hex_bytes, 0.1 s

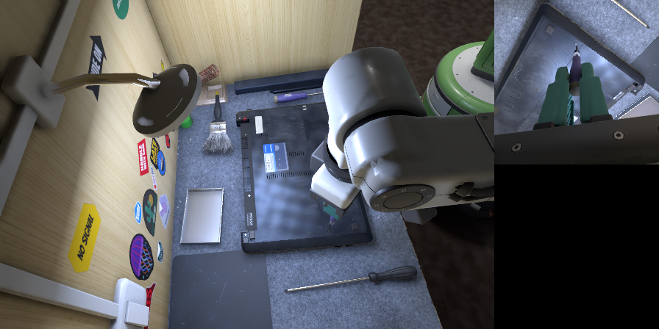R 89 449 203, 0 100 0, -65 0 -76, 13. Camera 1353, -9 84 53, 99 11 0

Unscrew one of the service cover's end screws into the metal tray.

8037FB7F67FE802AE2F5A
